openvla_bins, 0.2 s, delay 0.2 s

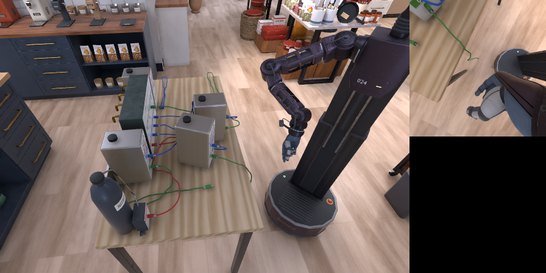R 362 101 991, -20 95 -23, 2 24 97, 15, tips 13 20 105, 13 59 105, 6 37 62, -8 34 56, -18 33 50. Base. Camera 1830, 0 -70 -71

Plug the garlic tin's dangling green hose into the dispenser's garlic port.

144 130 157 117 202 119 48 128 128 128 128 128 128 128 128 128 128 128 128 128 128 128 128 128 128
